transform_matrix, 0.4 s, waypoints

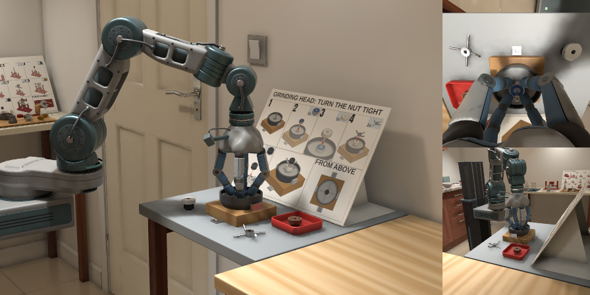R 465 -388 69, 0 0 -100, 66 76 0, 28, tips 0 -23 158, 25 0 158, 0 24 158, -23 0 157. Base. Camera -410 -1645 523, 53 82 -22, 84 -54 0
matrix: -0.755 0.655 0.004 0.465 0.655 0.755 -0.001 -0.388 -0.004 0.002 -1.000 0.069; gripper: 0.028; thumb: 0.000 -0.023 0.158; index: 0.025 0.000 0.158; middle: 0.000 0.024 0.158; ring: -0.023 0.000 0.157
base: 0.000 0.000 0.000

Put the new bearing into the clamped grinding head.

matrix: -0.756 0.655 0.004 0.465 0.655 0.756 -0.002 -0.388 -0.004 0.001 -1.000 0.092; gripper: 0.050; thumb: 0.000 -0.035 0.157; index: 0.035 0.000 0.158; middle: 0.000 0.035 0.158; ring: -0.034 0.000 0.157
